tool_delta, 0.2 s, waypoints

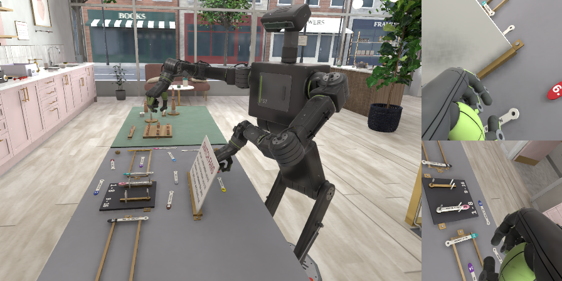R -227 294 1243, -1 100 -1, -64 -1 -77, 8, tips 18 30 107, 18 63 108, 6 43 74, -10 41 66, -21 39 60. L 48 525 1120, 0 100 0, 99 0 16, 8, tips 17 -31 106, 18 -63 108, 6 -44 74, -10 -40 66, -22 -39 60. Base. Camera 561, 1 32 95, 100 -2 0

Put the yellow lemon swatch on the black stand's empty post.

R501500501500500500499t500499500i500500500m500500500r500500500l501500499 L494504530500500500499t500500500i500500500m500500501r500500500l500500500 B500500500
